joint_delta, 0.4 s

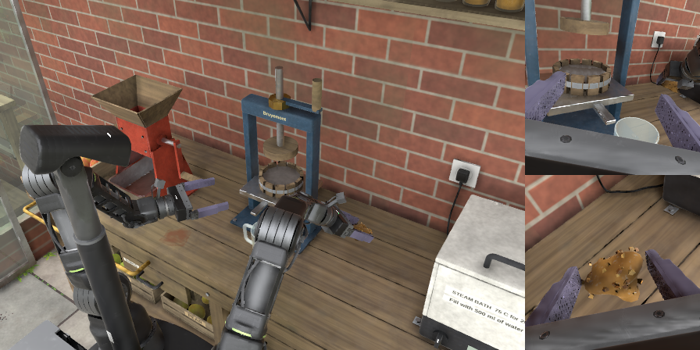R joints -24 48 -12 84 98 -46 106, 737 -176 1004, 65 -45 -61, -57 -82 0, 79. L joints 5 0 -24 142 108 59 13, 522 215 1124, 86 -50 -7, -51 -85 -10, 110. Torso joints 580. Camera -348 -608 2038, 65 48 -58, 57 -82 -4

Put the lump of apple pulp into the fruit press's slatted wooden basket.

R447426539575473523457497 L500500500500500499500500
